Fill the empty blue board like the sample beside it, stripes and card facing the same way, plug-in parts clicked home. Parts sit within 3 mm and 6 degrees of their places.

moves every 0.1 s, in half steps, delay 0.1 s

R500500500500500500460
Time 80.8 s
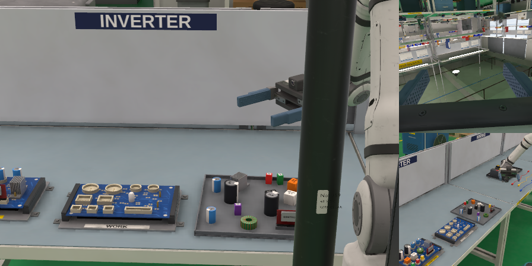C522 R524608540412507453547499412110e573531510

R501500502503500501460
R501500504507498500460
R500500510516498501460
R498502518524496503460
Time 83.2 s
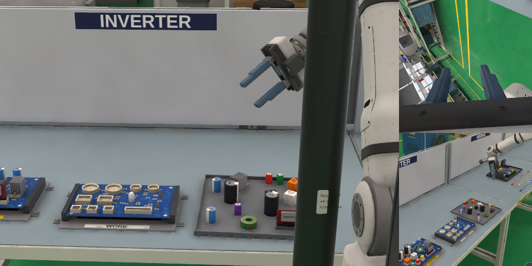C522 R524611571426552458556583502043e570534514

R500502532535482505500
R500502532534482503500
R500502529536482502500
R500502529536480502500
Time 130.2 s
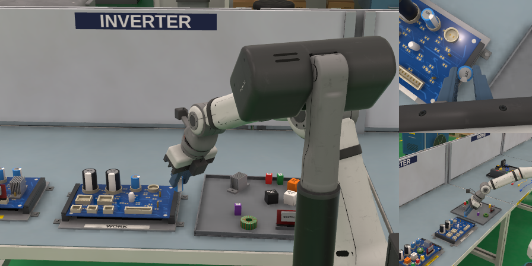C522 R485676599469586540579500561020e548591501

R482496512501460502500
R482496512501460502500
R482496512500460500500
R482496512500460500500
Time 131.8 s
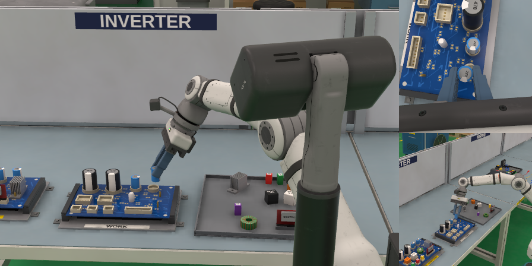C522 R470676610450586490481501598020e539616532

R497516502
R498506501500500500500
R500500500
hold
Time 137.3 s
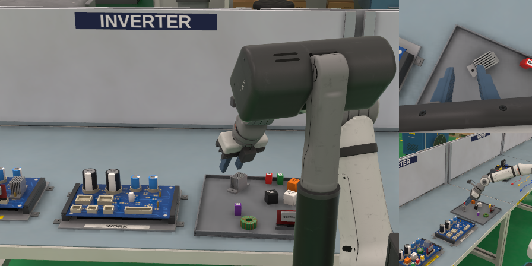C522 R518674615479585549592500539032e558591504

R543502499502540499500
R543502499502540499500
R543502499500542500500
R545502498500542500500
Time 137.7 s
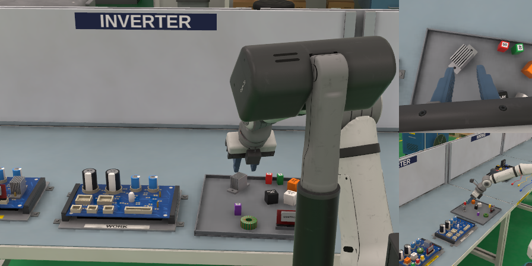C522 R527675615494584553599500512032e558590502

R545502498500540500500
R545502498500540500500
R543502499500540500500
R542504498500540500500
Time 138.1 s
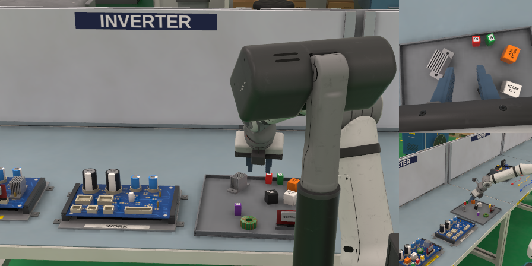C522 R536675615509584553599500483032e558590502

R544504497500540500500
R545506498500542500500
R547506501501540497500
R553514502501536497500
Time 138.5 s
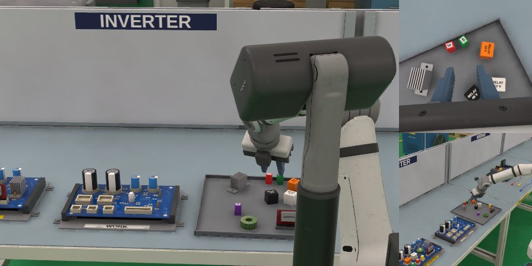C522 R545676614524584548590500456032e558591504

R557522505500532500500
R545524508500520500500
R526520509500508500500
R510514508
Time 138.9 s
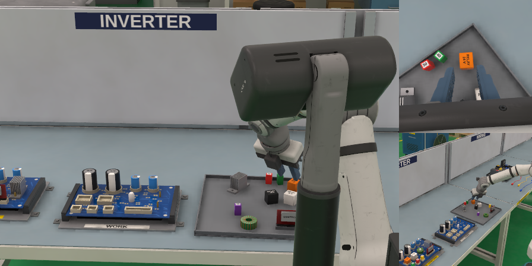C522 R555680616533584543580499440032e559593508

hold
hold
R499498498
hold
hold
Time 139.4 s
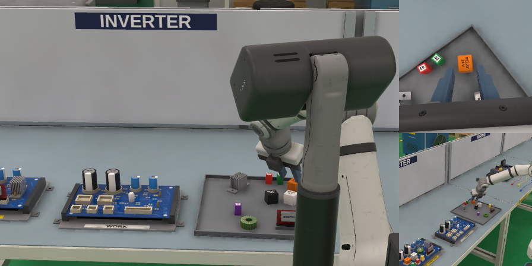C522 R556681616533584543580499440032e559593509

R501506502
R505512507500502500500
R508524512
R510528515
R511526512
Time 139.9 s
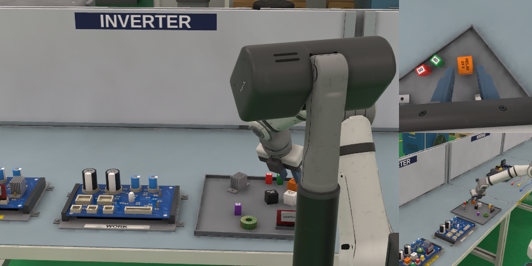C522 R556684618533584543579499439032e559594511

R508518509
R505510504
hold
hold
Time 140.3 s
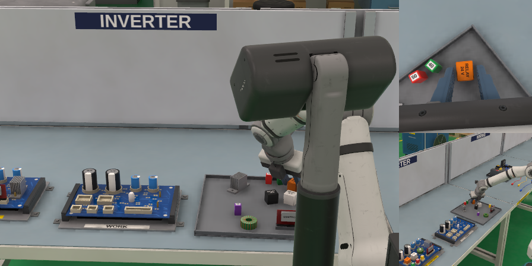C522 R558688619533584543579499439032e559596514

R500498500500500500468
hold
hold
hold
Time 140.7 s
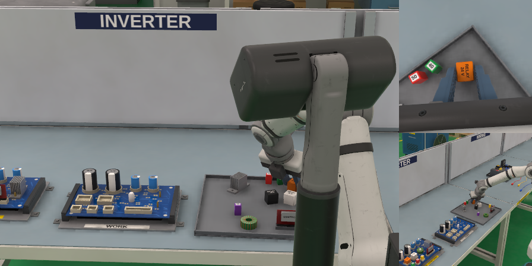C522 R558688620533584543579499439024e559596514

hold
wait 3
R500486500
R494470499500498500500
R475448495500494500500
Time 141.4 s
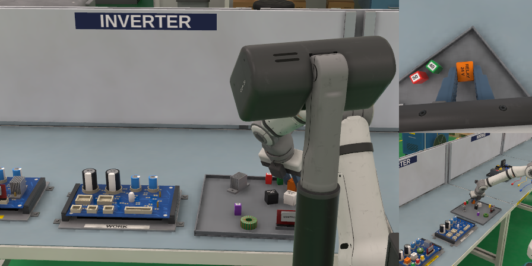C522 R558686620533584543580499439023e559596514

R451438492500488500500
R427446489500476500500
R412466488500466500500
R410482489500460500500
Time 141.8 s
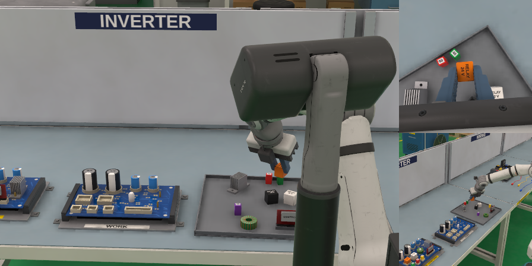C522 R547676618528584546586499450023e557593509

R416488490500458500500
R420492490500458500500
R419492488500458500500
R419492488501460502500
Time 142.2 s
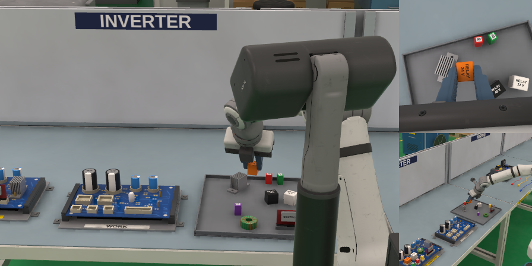C522 R529674616514584552597499477023e555591505

R420492490499460503500
R420492490498458501500
R419492488500458500500
R418492486500458500500
